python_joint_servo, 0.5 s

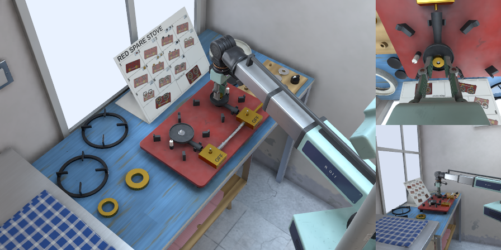R joints -28 98 140 140 0 -98 165, 698 342 100, 0 0 -100, -68 74 0, 25. Torso joints 536. Base. Camera -433 630 1241, 65 -9 -75, -14 -99 0
arm.servo_j([-0.486, 1.709, 0.140, 0.140, -0.002, -1.709, 2.885])
arm.gripper.move(0.025)
torso.move(0.536)
base.move(0.000, 0.000, 0.000)

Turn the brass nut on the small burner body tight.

arm.servo_j([-0.486, 1.709, 0.140, 0.140, -0.002, -1.709, 2.878])
arm.gripper.move(0.036)
